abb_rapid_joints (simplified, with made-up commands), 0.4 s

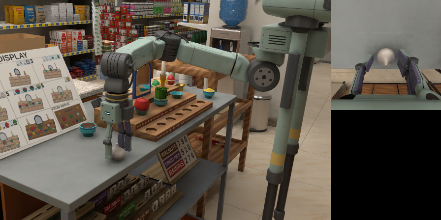R joints -20 103 -94 85 -76 87 104, 488 511 34, -1 0 -100, 0 -100 0, 63. Torso joints 612. Base. Camera -90 1286 475, 46 -83 -31, -87 -50 5
MoveAbsJ [-20.2,102.9,-94.0,84.6,-76.4,87.4,104.0], v10, fine, tool0;
g_MoveTo 62.9;
Set_torso [611.8];
Set_base [0.0,0.0,0.0];

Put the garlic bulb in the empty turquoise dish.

MoveAbsJ [-20.1,102.8,-94.1,84.7,-76.5,87.2,104.0], v10, fine, tool0;
g_MoveTo 39.8;
Set_base [0.1,0.1,0.0];
